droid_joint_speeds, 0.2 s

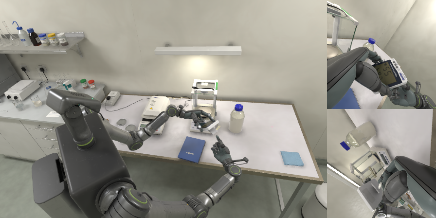R joints 34 2 55 94 -63 72, 750 23 203, 11 82 57, 39 49 -78, 0, tips 25 52 95, 20 60 147, 7 52 89, -12 47 79, -26 46 71. L joints 26 12 97 48 -59 43, 738 113 253, 15 -89 -43, -99 -17 0, 93, tips 17 1 150, 28 -110 149, 7 -110 149, -12 -52 66, -26 -50 60. Torso joints 832. Camera 97 -596 1178, 34 70 -63, 85 -51 -11

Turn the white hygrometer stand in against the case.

[0.01, 0.00, -0.02, 0.00, 0.00, -0.01, 1.00, 0.000, 0.000, 0.000, 0.000, 0.000, 0.000, 0.000, 0.000, 0.000, 0.000, 0.000, 0.000, 0.000, 0.000, 0.000, 0.01, -0.01, -0.01, 0.00, 0.00, -0.01, 0.31, 0.000, 0.000, 0.000, 0.000, 0.000, 0.000, 0.000, 0.000, 0.000, 0.000, 0.000, 0.000, 0.000, 0.000, 0.000, 0.000]
